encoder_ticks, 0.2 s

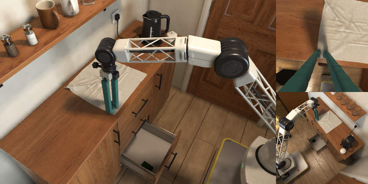R joints -19 41 61 0 78 19, 1015 337 772, 0 0 -100, 0 -100 0, 18. Torso joints 225. Camera 513 942 1822, 31 -57 -76, -86 -51 3
1827,2514,2745,2047,2931,2266,18,225

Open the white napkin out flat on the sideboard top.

1821,2507,2760,2049,2924,2272,18,225
